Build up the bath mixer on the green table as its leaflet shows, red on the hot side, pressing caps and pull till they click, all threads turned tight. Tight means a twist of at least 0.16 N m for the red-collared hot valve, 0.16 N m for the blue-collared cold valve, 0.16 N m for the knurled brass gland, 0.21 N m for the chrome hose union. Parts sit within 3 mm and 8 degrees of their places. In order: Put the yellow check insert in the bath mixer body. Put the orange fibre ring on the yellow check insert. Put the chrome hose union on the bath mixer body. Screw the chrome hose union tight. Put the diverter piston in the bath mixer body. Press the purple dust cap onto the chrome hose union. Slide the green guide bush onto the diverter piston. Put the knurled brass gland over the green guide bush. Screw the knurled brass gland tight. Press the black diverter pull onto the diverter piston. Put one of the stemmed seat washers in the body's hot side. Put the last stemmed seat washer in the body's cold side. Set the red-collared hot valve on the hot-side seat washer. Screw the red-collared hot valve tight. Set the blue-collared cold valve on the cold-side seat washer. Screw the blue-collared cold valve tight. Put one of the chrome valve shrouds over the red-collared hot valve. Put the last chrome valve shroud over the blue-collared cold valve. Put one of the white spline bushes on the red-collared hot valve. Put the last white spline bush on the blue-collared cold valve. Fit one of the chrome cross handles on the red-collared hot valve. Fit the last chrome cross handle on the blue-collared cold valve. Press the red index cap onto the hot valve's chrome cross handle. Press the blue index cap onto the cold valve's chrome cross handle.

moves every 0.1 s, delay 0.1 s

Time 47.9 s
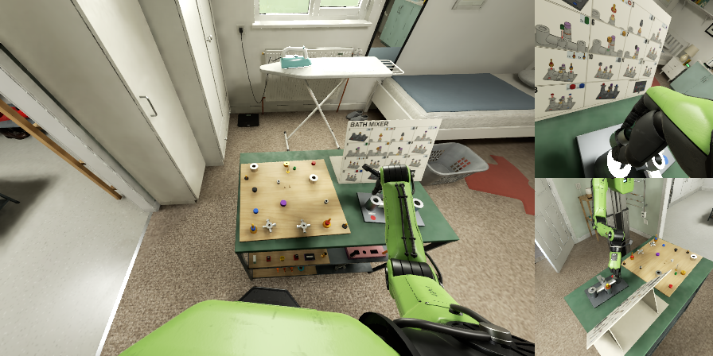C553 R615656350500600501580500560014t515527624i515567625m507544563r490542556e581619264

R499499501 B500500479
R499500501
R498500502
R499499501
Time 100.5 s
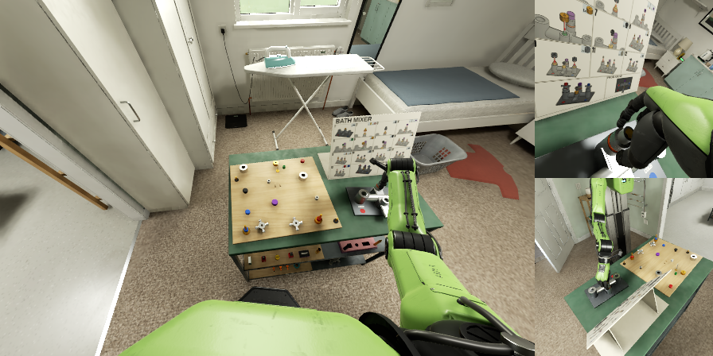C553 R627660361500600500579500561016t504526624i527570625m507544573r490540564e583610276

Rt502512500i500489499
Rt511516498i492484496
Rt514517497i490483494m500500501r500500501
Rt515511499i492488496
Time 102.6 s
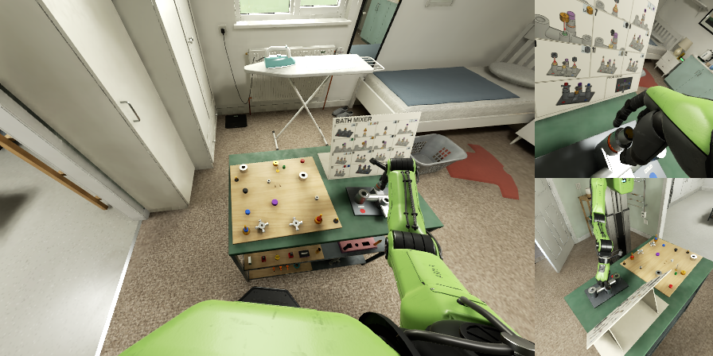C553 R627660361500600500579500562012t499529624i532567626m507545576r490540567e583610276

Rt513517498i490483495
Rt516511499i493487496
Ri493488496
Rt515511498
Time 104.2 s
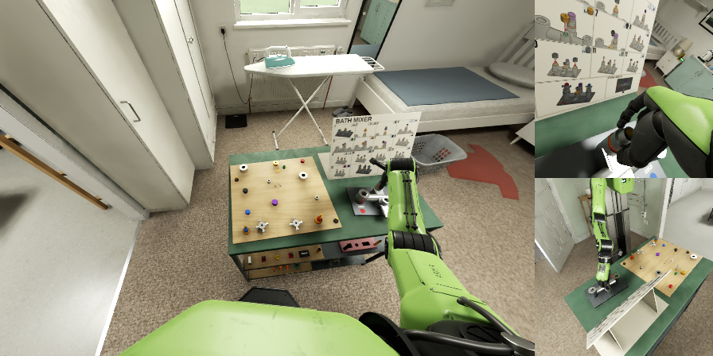C553 R627660362500600500579500562017t506526624i524570625m507545576r490540567e583610276

Rt492506500i508494500
Rt497508500i503493500
Rt505512499i496489498
Rt513516498i491484495
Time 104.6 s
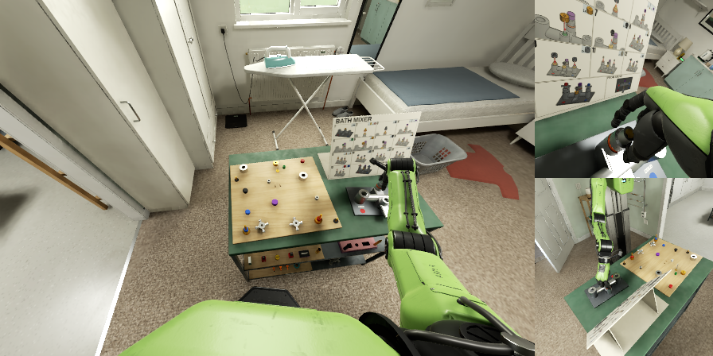C553 R627660361500600500579500561008t497531624i534564626m507545576r490540567e583610276

Rt514516497i491484494
Rt515511499i492488496
Ri493488496
Rt515511499
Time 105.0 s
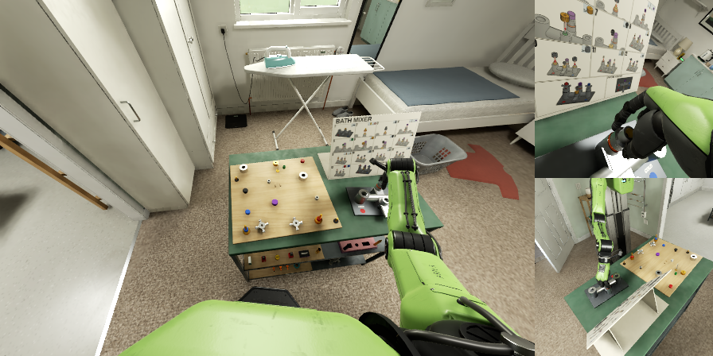C553 R627660361500600500579500562003t500535624i530561625m507545576r490540567e583610276

hold
Rt515512497i494487495
hold
Ri493487495
hold
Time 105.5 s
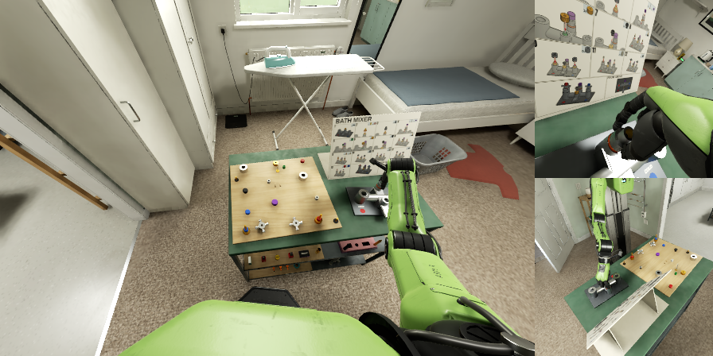C553 R627660362500600500579500562005t502533624i528562625m507545576r490540567e583610276

Ri494487495
Rt501498500i502503500
Rt499496500i503505500
Ri504505500
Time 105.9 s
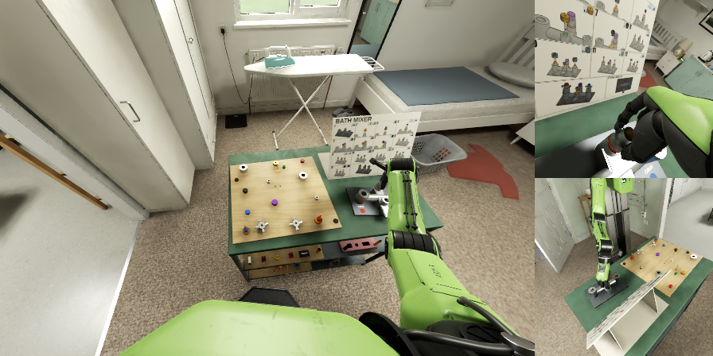C553 R627660362500600500579500562007t501532624i526563625m507545576r490540567e583610276

Rt498499500i504502500
Rt496502500i504499500
Rt496503500i504497500
Rt498505500i502496500
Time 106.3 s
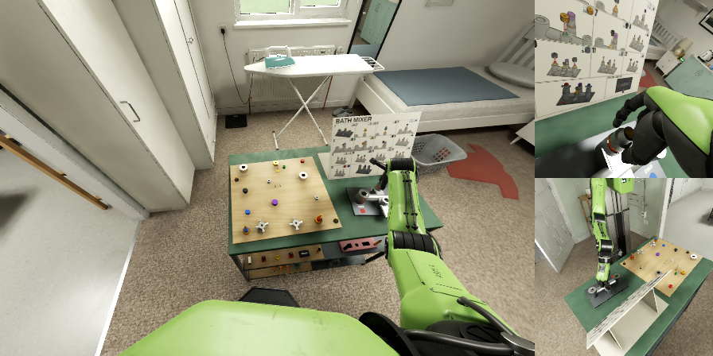C553 R627660361500600500579500562012t499529624i532567625m507545576r490540567e583610276

Rt504508500i497492499
Rt511513499i492486496
Rt514516498i490483495
Rt515511499i492488496
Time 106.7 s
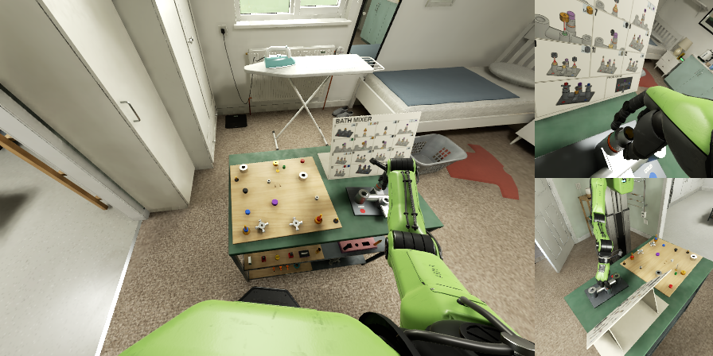C553 R627660361500600500579500561003t499534624i531560625m507545576r490540567e583610276

Ri493488496
Rt515511499
Ri495488496
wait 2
Ri494488495
Rt514512498
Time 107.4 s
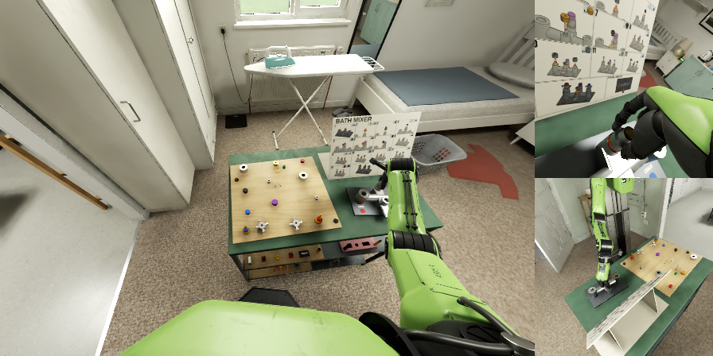C553 R627660362500600500579500562005t502533625i529561625m507545576r490540567e583610276

hold
Rt510515497
Rt503506499i498496498
Rt497499500i503503500
Rt498497500i503505500
Rt503494500i499507501
Rt509493500i492508501
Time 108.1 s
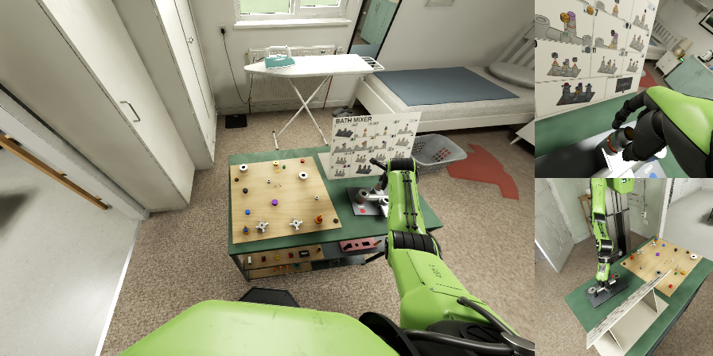C553 R627660362500600500579500562008t499531624i532565625m507545576r490540567e583610276

Rt514493500i487507500
Rt501500500i499500500
Rt499500500i499499500
Rt505497500i495500500m500499498r500500499
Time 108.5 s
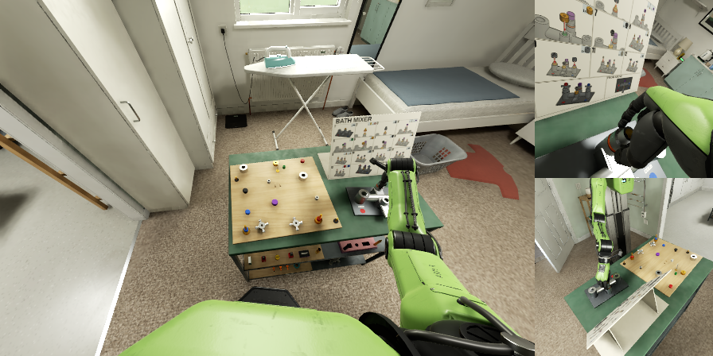C553 R627660361500600500579500561017t508526624i524571626m507545576r490540567e583610276

hold
Rt507508500i493499500
Rt503506500i497496500
Ri498495500
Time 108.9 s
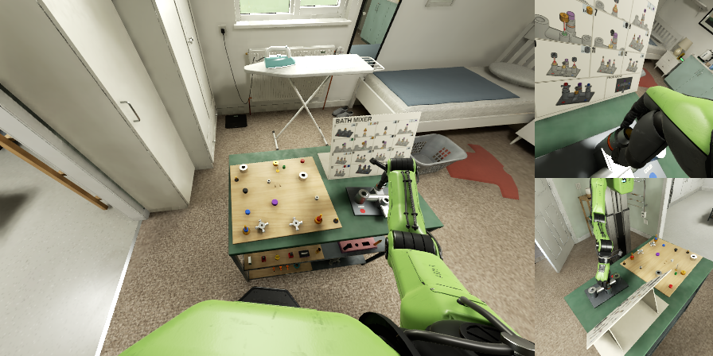C553 R627660361500600500579500561015t514527625i516571626m507544574r490540566e583610276

Ri499498499
Rt501509498i501492498m500500499r500500499
Rt501515496i502486496m500500497r500500497
Rt502520494i503482495
Rt502519494i502483495m500500497r500500497
Rm500500497r500500497
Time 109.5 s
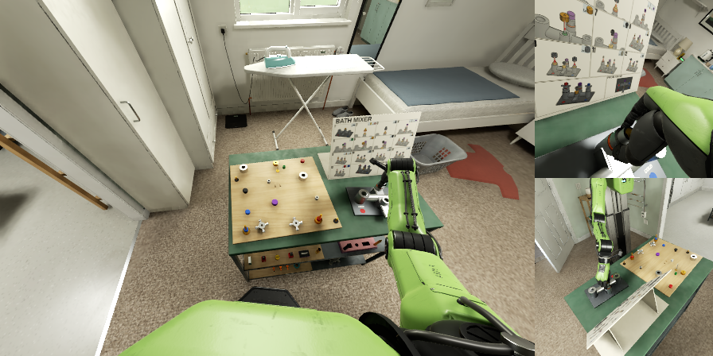C553 R627660361500600500579500562012t514529624i516568625m507544571r490540564e583610276

Rm500500497r500500497
Rm500500497r500500497
Rt502515496i502485496m500500501r500500501
Rt500500499i500500499m500500503r500500503
Rt500495500i501505500m500500505r500500504
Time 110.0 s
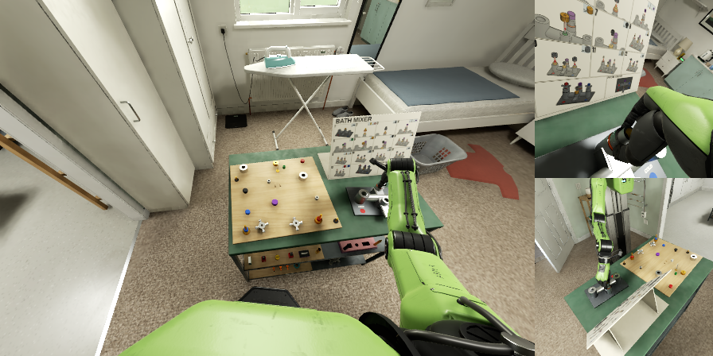C553 R627660361500600500579500562012t514529624i515568625m507544568r490540560e583610276

Rt495497500i505504500r500500504
Rt488501500i511500500m500501503
Rt484506500i515494500m500501502r500500503
Rt486508500i513492500m500501502
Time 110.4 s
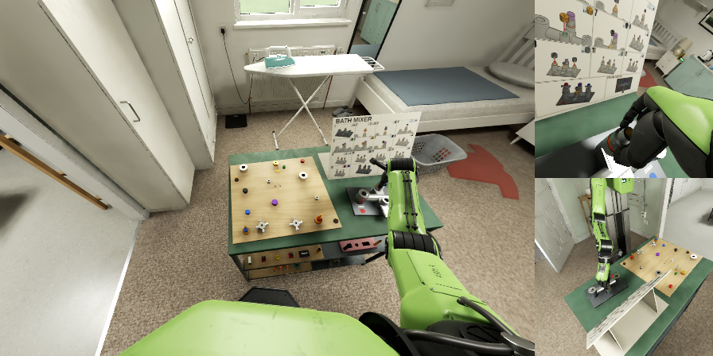C553 R627660361500600500579500562018t509525624i520572625m507544573r490540565e583610276

Rt495510500i505491500m500500502
Rt506514500i496487498r500500501
Rt513517498i491483495
Rt517512499i493487496m500500501r500500501
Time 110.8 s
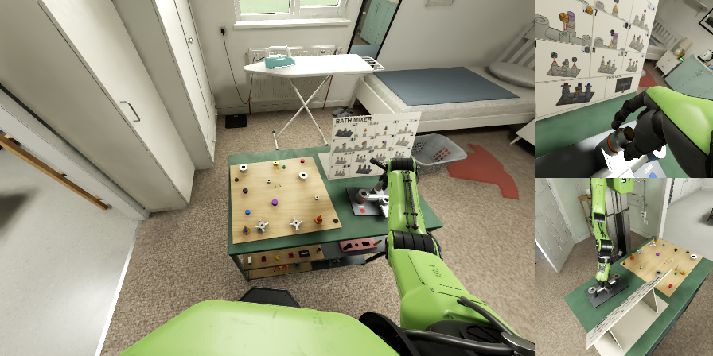C553 R627660361500600500579500561004t498534625i531562625m507544575r490540567e583610276

Ri493488496
Rt516512498i493488495
Rt515513497i492487495r500500501
Rt516514496i492487494
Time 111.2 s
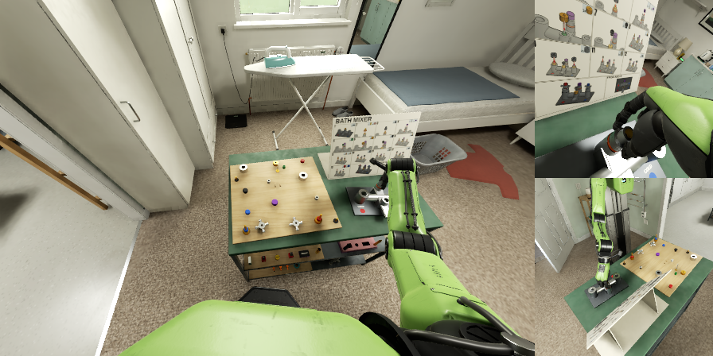C553 R627660362500600500579500562005t501534625i528562626m507544576r490540568e583610276

Rt517515495m500500501
Ri494486494
Rt518517495i495485495
Rt517518495i495484495
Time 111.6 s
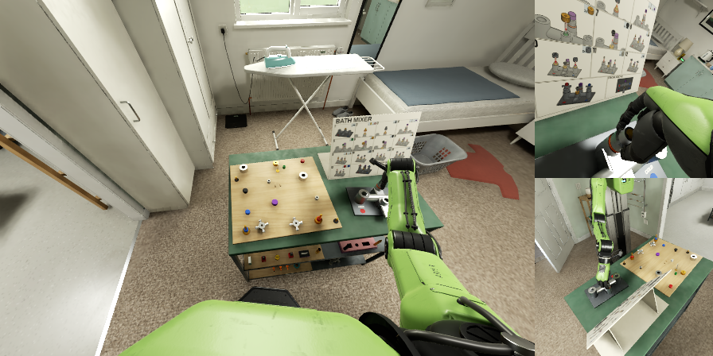C553 R627661362500600500579500562008t502531624i522565625m507544577r490540569e583610276

Rt512498500i494503500
Rt512496501i496505500
Rt509494501i499506500
Rt502497500i503504500
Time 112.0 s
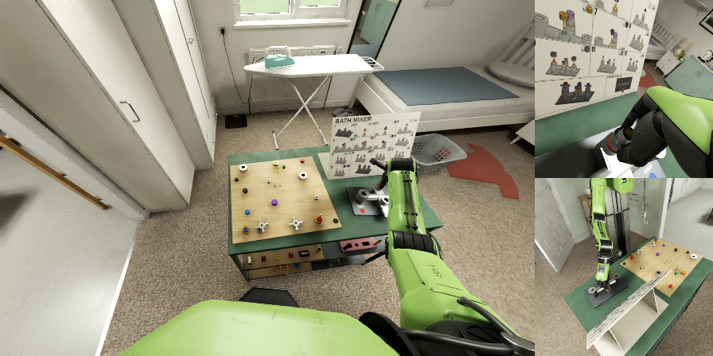C553 R627660362500600500579500562015t510527624i515569625m507544577r490540569e583610276

Rt492500500i509500500
Rt485505500i514495500
Rt484508500i515492500
Rt491509499i509491499
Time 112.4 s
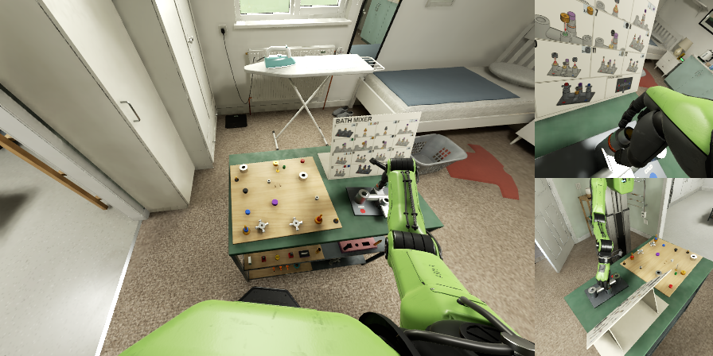C553 R627660361500600500579500562017t506526625i524571626m507544577r490540569e583610276

Rt502512499i500489498
Rt511516499i492485496
Rt514517498i491484495
Rt516511499i493488496
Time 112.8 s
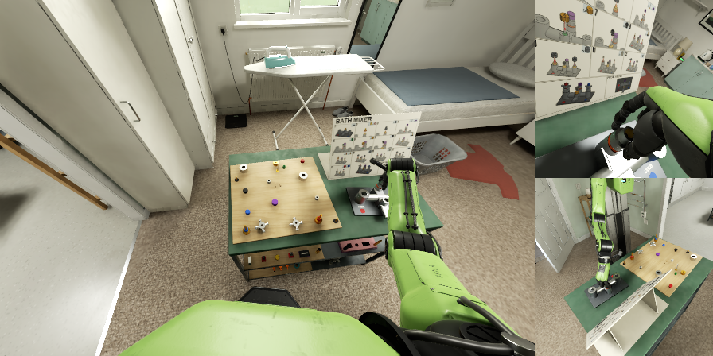C553 R627660361500600500579500561003t499535624i531561625m507544577r490540569e583610276

hold
Ri493488496
Rt515513498i493488495
Rt515513497
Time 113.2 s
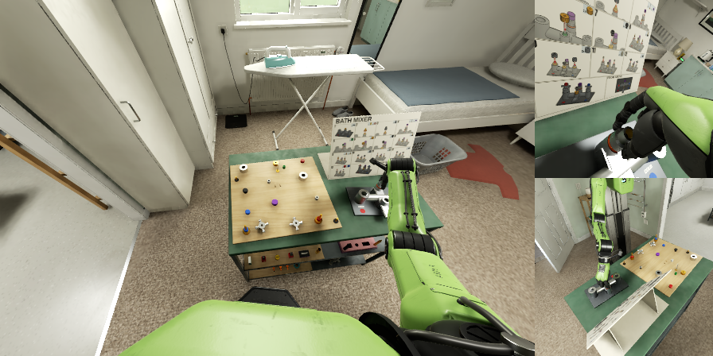C553 R627660362500600500579500562004t501534625i528562625m507544577r490540569e583610276

Rt516514497i494487495
Rt516514496i494487495
hold
Rt516515496
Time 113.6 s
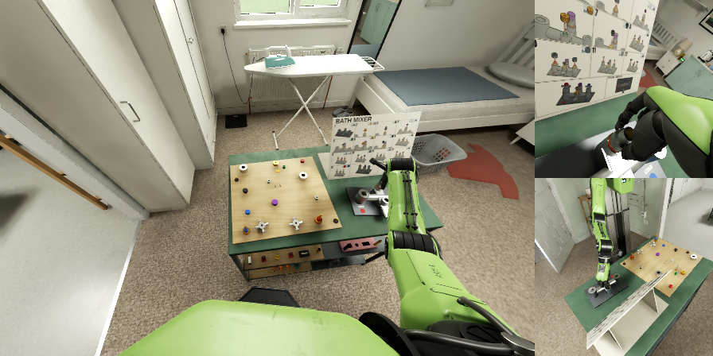C553 R627660362500600500579500562006t501533624i524564625m507544577r490540569e583610276

Rt505497501i499503500
Rt504494501i501506500
Rt503495501i502506500
Rt498499500i504502500
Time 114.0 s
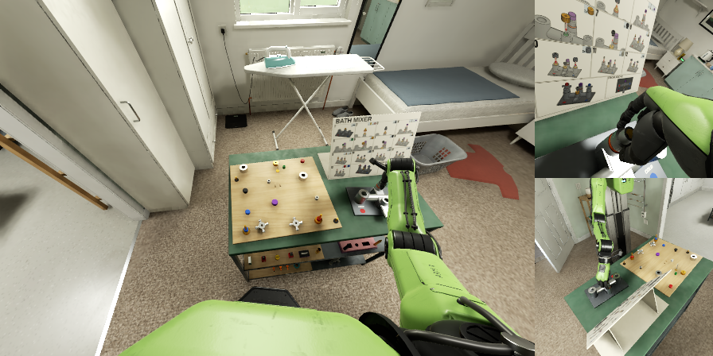C553 R627660362500600500579500562014t504528624i523569625m507544577r490540569e583610276

Rt494503500i507498500
Rt492506500i508495500
Rt494507500i505493500
Rt501509500i500492499
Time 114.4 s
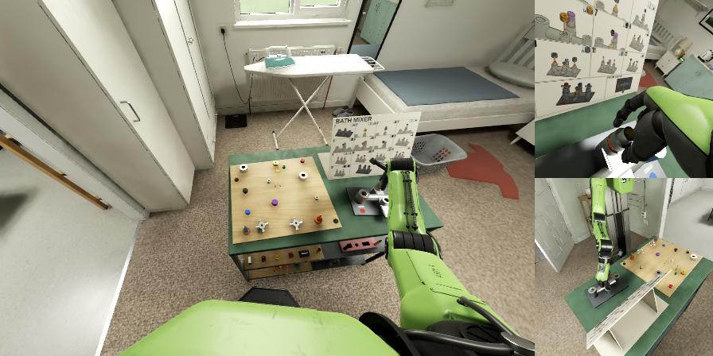C553 R627660361500600500579500562009t497531625i532566625m507544577r490540569e583610276

Rt509513499i494487497
Rt514517498i491484495
Rt516511499i492487496
Ri493488496
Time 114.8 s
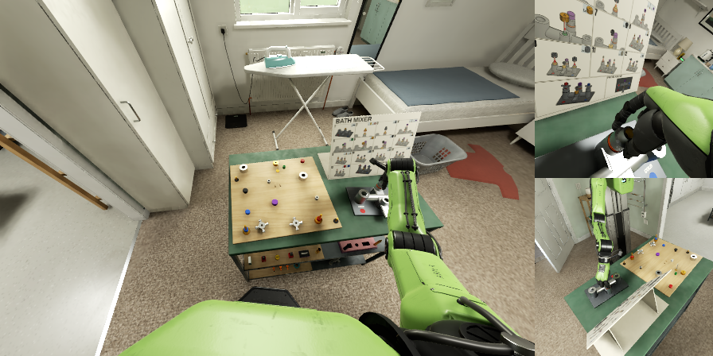C553 R627660361500600500579500561003t499535625i530561625m507545577r490540569e583610276

Rt515511499
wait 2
Rt514513498i494487495
Rt515513498
hold
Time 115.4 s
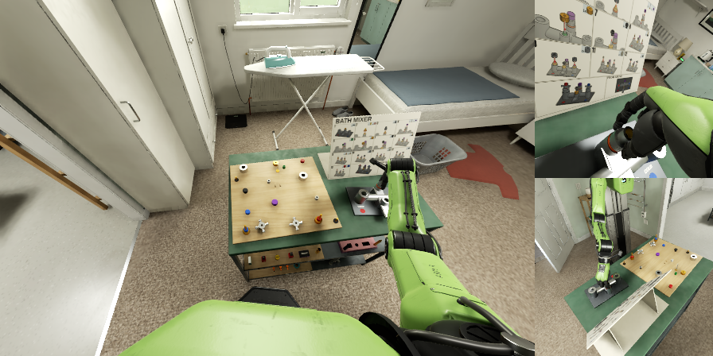C553 R627660362500600500579500562005t501534625i528562626m507545577r490540569e583610276

Rt515513497i495487495
Rt501500500i500502500
Rt498498500i502504500
Rt498497500i504504500
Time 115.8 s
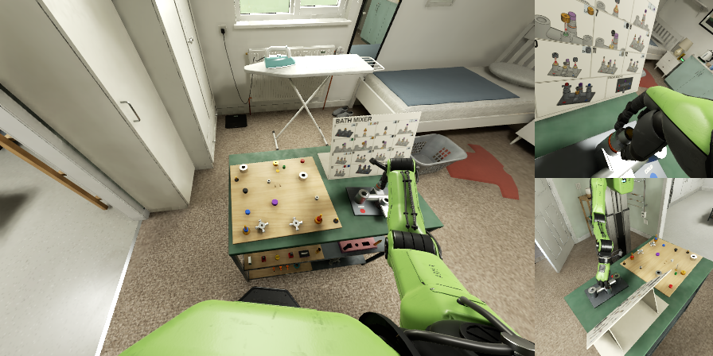C553 R627660362500600500579500562009t501531625i527565625m507545577r490540569e583610276

Rt498499500
Rt497501500i503500500
Rt496503500i503498500
Ri504497500
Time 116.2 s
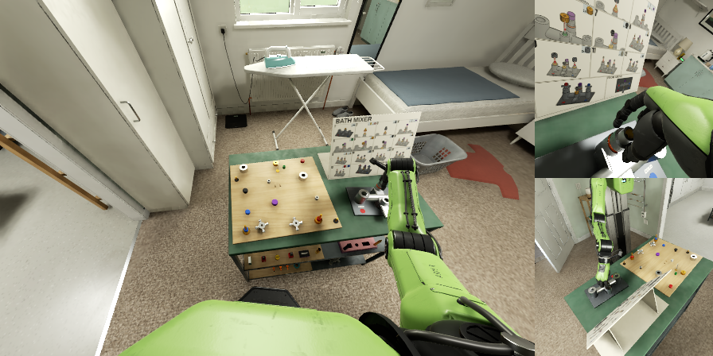C553 R627660361500600500579500562010t498530625i531567625m507545577r490540569e583610276

Rt501505500i501495500
Rt507510500i495490498
Rt513515499i491484496
Rt514517498i491484495
